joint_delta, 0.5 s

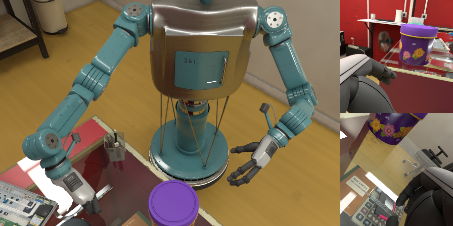R joints 84 26 -22 32 61 -81 -55, 695 -342 6, -2 2 -100, 70 71 0, 10, tips 17 29 106, 18 65 107, 6 44 74. L joints 47 28 -26 102 64 -59 35, 577 69 30, -8 -75 -66, -97 21 -12, 96, tips 15 12 123, 21 -106 124, 4 -106 125. Torso joints 213. Camera 1098 -125 796, -69 1 -72, 0 100 1

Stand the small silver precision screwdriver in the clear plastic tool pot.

R497497501491499510492501t500500500i500500500m500501500 L500500500499500500499500
